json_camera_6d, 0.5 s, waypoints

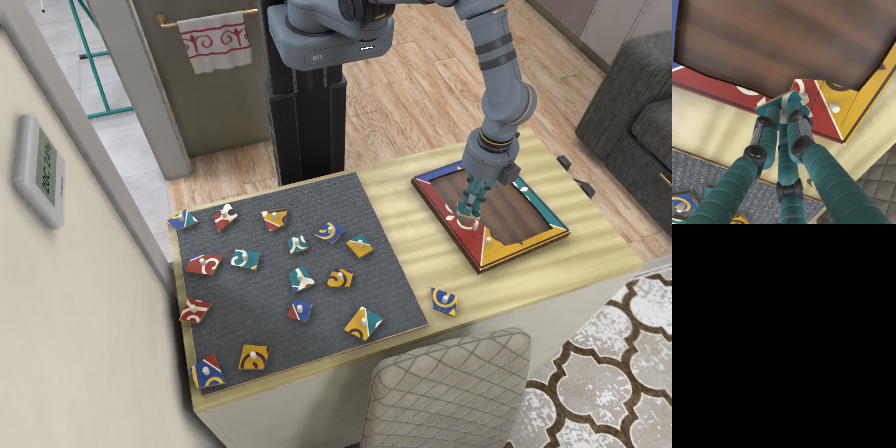R 310 -43 1067, 0 60 80, 100 2 -1, 10. Base. Camera 921, 0 -59 -81
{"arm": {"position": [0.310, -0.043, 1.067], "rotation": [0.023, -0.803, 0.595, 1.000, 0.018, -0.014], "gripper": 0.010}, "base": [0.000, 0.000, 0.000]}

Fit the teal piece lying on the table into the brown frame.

{"arm": {"position": [0.407, -0.124, 1.145], "rotation": [0.661, -0.607, 0.441, 0.750, 0.534, -0.390], "gripper": 0.000}, "base": [0.000, 0.000, 0.000]}
